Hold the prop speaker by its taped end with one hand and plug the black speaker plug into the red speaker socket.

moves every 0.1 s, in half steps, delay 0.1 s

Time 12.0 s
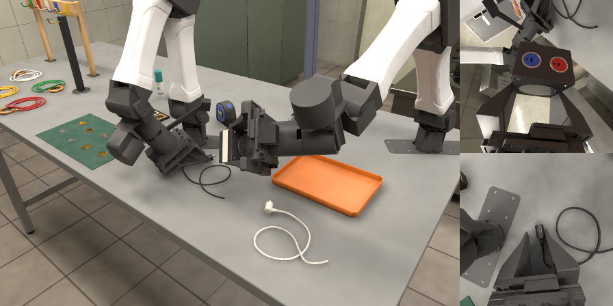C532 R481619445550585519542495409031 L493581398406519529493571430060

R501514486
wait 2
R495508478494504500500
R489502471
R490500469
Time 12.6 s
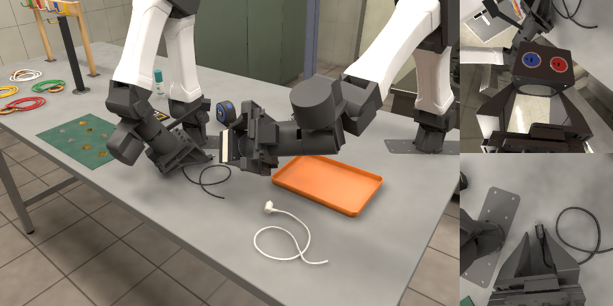C532 R481619444550585519542496409031 L493581398406519529493571430060

hold
hold
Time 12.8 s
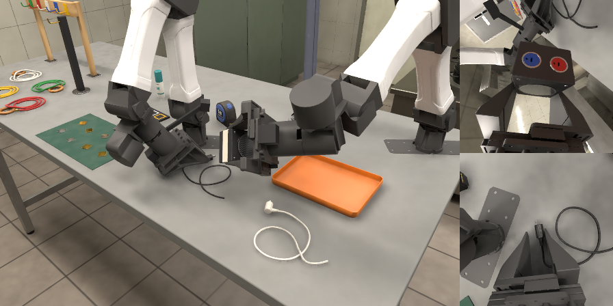C532 R480619443550585519541495409031 L493581398406519529493571430060

hold
R497500484496504500469
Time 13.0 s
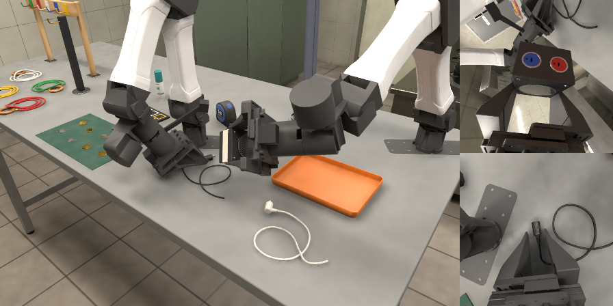C532 R480619443550585518541495409031 L493581398406519529493571430060

hold
hold
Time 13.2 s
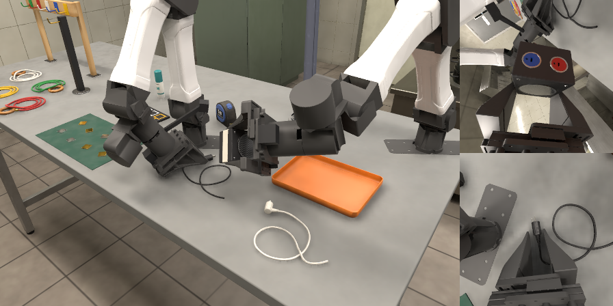C532 R480619443550585518541495409014 L493581398406519529493571430060

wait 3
R501490484 L504472498504500504500
R505478484496502500500 L498486492508496498500
